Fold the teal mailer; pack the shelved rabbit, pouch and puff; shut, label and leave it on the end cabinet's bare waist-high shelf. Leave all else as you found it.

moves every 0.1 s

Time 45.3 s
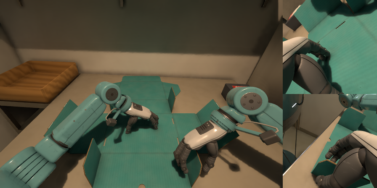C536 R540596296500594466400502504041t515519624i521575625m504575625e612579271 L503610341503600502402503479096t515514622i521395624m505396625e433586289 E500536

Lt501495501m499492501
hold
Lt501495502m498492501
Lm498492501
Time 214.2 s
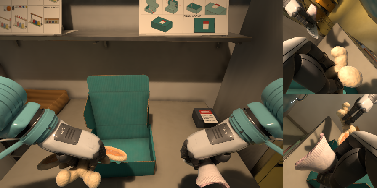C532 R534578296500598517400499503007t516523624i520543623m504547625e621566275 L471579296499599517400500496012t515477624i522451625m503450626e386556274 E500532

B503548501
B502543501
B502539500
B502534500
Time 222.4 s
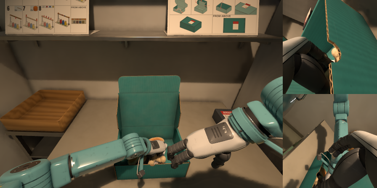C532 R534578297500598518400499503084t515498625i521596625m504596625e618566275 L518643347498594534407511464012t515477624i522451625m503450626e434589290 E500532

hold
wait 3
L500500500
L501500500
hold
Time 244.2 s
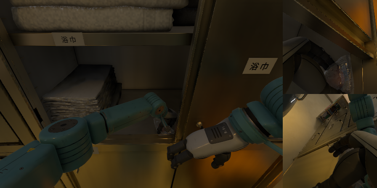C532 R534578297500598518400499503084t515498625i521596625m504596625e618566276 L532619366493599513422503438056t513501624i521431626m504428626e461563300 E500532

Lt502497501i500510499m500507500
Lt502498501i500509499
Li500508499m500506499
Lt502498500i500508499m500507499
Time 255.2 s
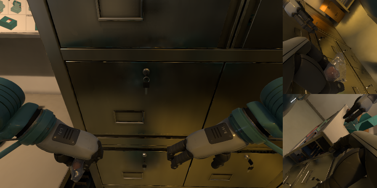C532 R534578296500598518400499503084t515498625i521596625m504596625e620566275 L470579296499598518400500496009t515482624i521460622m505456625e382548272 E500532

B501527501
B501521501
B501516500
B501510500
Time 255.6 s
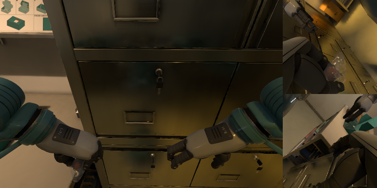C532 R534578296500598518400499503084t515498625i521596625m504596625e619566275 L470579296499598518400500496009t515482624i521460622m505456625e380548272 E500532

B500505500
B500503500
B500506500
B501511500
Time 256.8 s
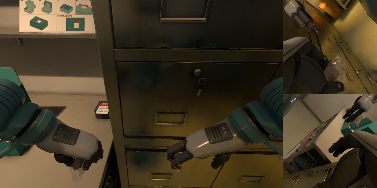C532 R534578296500598518400499503084t515498625i521596625m504596625e621566275 L470579296499598518400500496009t515482624i521460622m505456625e382548272 E500532

B503555501
B503558502
B503562502
B503565501
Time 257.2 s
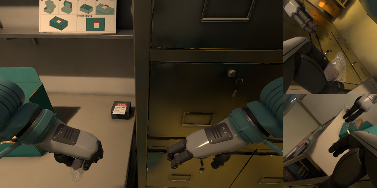C532 R534578296500598518400499503084t515498625i521596625m504596625e621566275 L470579296499598518400500496009t515482624i521460622m505456625e383548272 E500532

B503567501
B503568502
B503570502
B503571501
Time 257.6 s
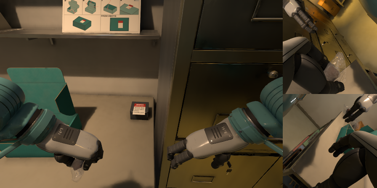C532 R534578296500598518400499503084t515498625i521596625m504596625e618566275 L470579296499598518400500496009t515482624i521460622m505456625e379548272 E500532

B503572501
B503572502
B503572502
B503571501
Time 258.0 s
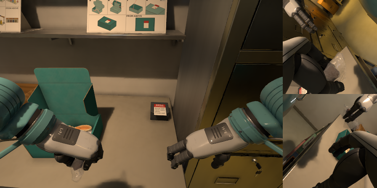C532 R534578296500598518400499503084t515498625i521596625m504596625e622566275 L470579296499598518400500496009t515482624i521460622m505456625e384548272 E500532

B503571501
B503569502
B503567502
B503565501
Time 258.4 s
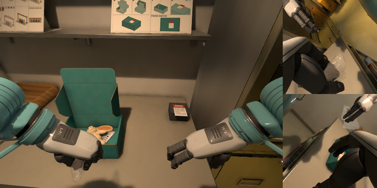C532 R534578296500598518400499503084t515498625i521596625m504596625e622566275 L470579296499598518400500496009t515482624i521459622m505456625e383548272 E500532

B503562501
B503559501
B503556501
B502552501
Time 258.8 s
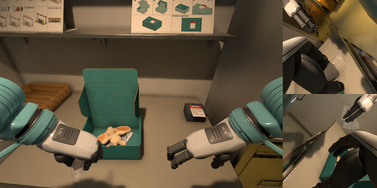C532 R534578296500598518400499503084t515498625i521596625m504596625e621566275 L470579296499598518400500496009t515482624i521459622m505456625e383548272 E500532

B502548501
B502544501
B502539501
B501534501
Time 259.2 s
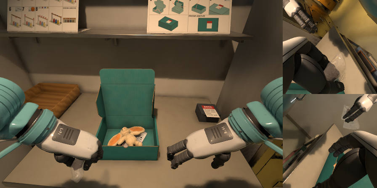C532 R534578296500598518400499503084t515498625i521596625m504596625e618566275 L470579296499598518400500496009t515482624i521459622m505456625e380548272 E500532

B501529501
B501524501
B501518500
B501513500
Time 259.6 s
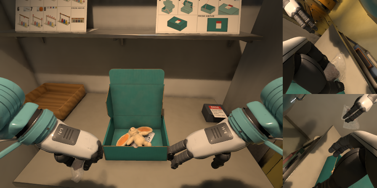C532 R534578296500598518400499503084t515498625i521596625m504596625e619566275 L470579296499598518400500496009t515482624i521459622m505456625e381548272 E500532

B501508500
hold
hold
hold
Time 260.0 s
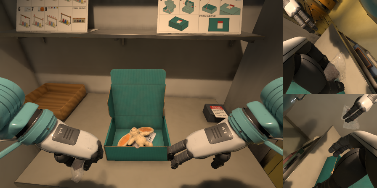C532 R534578296500598518400499503084t515498625i521596625m504596625e618566275 L470579296499598518400500496009t515482624i521459622m505456625e379548272 E500532

hold
hold
hold
hold
hold
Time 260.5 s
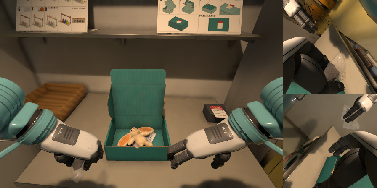C532 R534578296500598518400499503084t515498625i521596625m504596625e618566275 L470579296499598518400500496009t515482624i521459622m505456625e379548272 E500532

B503506500
B510517499
B518530497
B521536497
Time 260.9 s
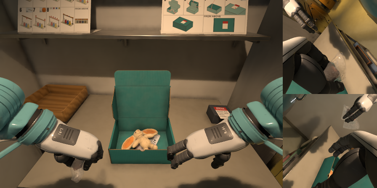C532 R534578297500598518400499503084t515498625i521596625m504596625e620566274 L470579296499598518400499496009t515482624i521459622m505456625e381548270 E500532

B519533497
B513521498
hold
hold
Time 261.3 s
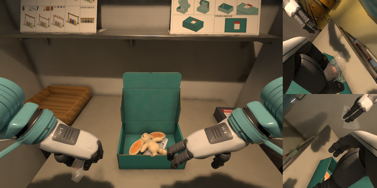C532 R534578296500598518400500504084t515498625i521596625m504596625e618566275 L470579296499598517400500497009t515482624i521459622m505456625e380548272 E500532

hold
hold
hold
hold
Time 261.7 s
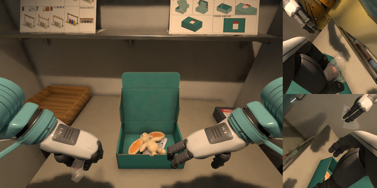C532 R534578296500598518400499503084t515498625i521596625m504596625e618566275 L470579296499598518400500496009t515482624i521459622m505456625e380548272 E500532

hold
hold
hold
hold
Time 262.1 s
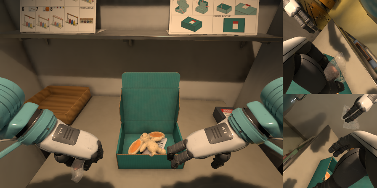C532 R534578296500598518400499503084t515498625i521596625m504596625e618566275 L470579296499598518400500496009t515482624i521459622m505456625e380548272 E500532

L507503507500498500500
L516506515500496499500
L526509525501494499500
L532512532501492499500
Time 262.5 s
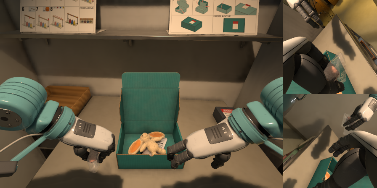C532 R534578296500598518400499503084t515498625i521596625m504596625e618566275 L476581302499598518400500491009t515482624i521459622m505456625e385550278 E500532

L536514535501491498500
L537514535501491498500
L537513536502491498500
L537513536502491498500
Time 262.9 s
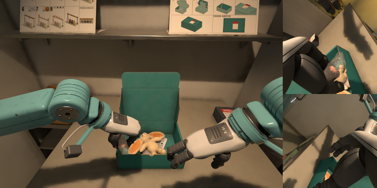C532 R534578296500598518400499503084t515498625i521596625m504596625e618566275 L494588319498598518403503477009t515482624i521459622m505456625e399554291 E500532

L537514536501491498500
L537514536501491497500
L537514536502491497500e538506515
L536513536502491498500
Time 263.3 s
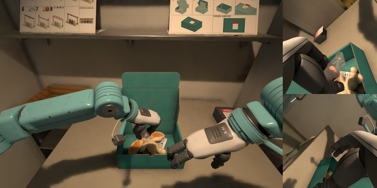C532 R534578296500598518400499503084t515498625i521596625m504596625e618566275 L507593332499598519406506466009t515482624i521459622m505456625e416557299 E500532

L536513536502491498500
L535516535502492498500
L529522534501493498500
L522529533501495499500
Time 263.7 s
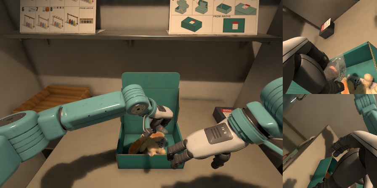C532 R534578297500598518400499503084t515498625i521596625m504596625e618566275 L523602349499598519411508454009t515482624i521459622m505456625e433561302 E500532

L514536530
L508541526
L503544518
L501544511
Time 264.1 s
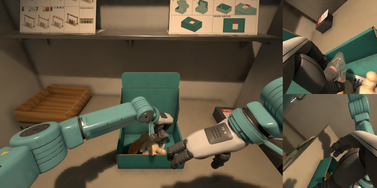C532 R534578297500598518400499503084t515498625i521596625m504596625e618566275 L526617357498598520412508454009t515482624i521459622m505456625e443568301 E500532

L500543506e509517494
L500540503
L499533502
L500526501
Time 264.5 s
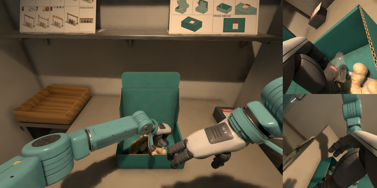C532 R534578296500598518400499503084t515498625i521596625m504596625e618566275 L526635359499598520412508454009t515482624i521459622m505456625e447575298 E500532

L500518500
L500511500
L500506500
hold
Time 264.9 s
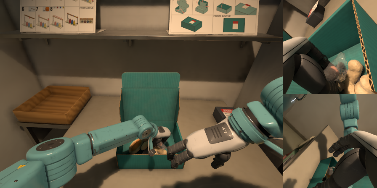C532 R534578296500598518400499503084t515498625i521596625m504596625e618566275 L526639359499598520412509454009t515482624i521459622m505456624e449577297 E500532

hold
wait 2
Lt500496500i500495502m499496501
Lt500509502i502473507m498474505
Lt500519502i502449505m499452503
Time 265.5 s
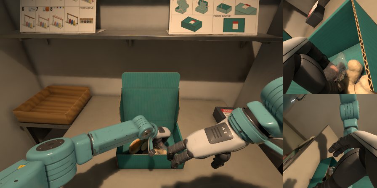C532 R534578296500598518400499503084t515498625i521596625m504596625e618566275 L526639359499598520412508454019t515484625i521452625m504448627e449577297 E500532

Lt500523500i501447501m500453500
Lt500520498i498457495m502465496
Lt500517496i498475494m501481496
Lt500512496i499492498m500493498
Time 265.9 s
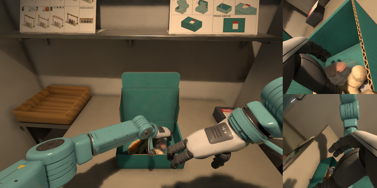C532 R534578296500598518400499503084t515498625i521596625m504596625e618566275 L526639359499598520412508454096t515510624i521396625m504398626e449577297 E500532

Lt500508497i500501500
hold
Lt500501500
L500496500t500498500
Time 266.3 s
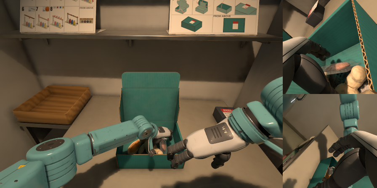C532 R534578296500598518400499503084t515498625i521596625m504596625e618566275 L526639359499598520412508454096t515517621i521397625m504396625e449577297 E500532

L500489499t500496501
L499479498t500494502
L499471496t500494502
L496464492t500496502
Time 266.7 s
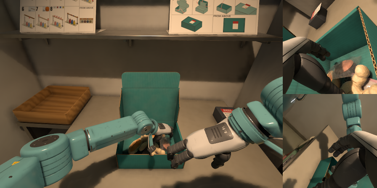C532 R534578296500598518400499503084t515498625i521596625m504596625e618566275 L526631358499598521412509454096t515512623i521397625m504396625e446574298 E500532

L492459485e474482507
L489461483e473482505
L489469484e478487503
L493480489e485492501
